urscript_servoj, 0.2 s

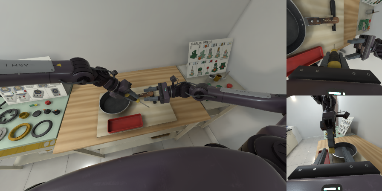R joints 71 76 -101 117 -1 36 -119, 438 -92 209, 17 97 -17, 98 -17 0, 52. L joints -63 147 53 110 -22 28 -14, 438 -24 197, -11 -63 -77, -15 -75 64, 29. Torso joints 730. Base. Camera 125 -16 633, 59 -11 -80, -19 -98 0
servoj([1.2383, 1.3222, -1.7558, 2.0336, -0.0259, 0.6268, -2.0838]) # right
rq_move(134) # right
servoj([-1.1062, 2.5569, 0.9247, 1.9184, -0.3886, 0.4832, -0.2420]) # left
rq_move(188) # left
set_torso([0.730])
set_base([0.000, 0.000, 0.0000])

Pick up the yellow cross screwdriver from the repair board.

servoj([1.2838, 1.2359, -1.7481, 1.8780, -0.0974, 0.6912, -2.0835]) # right
servoj([-1.1565, 2.5545, 1.0230, 1.8858, -0.5223, 0.4903, -0.3096]) # left
rq_move(255) # left
set_torso([0.732])
set_base([0.000, 0.000, 0.0003])
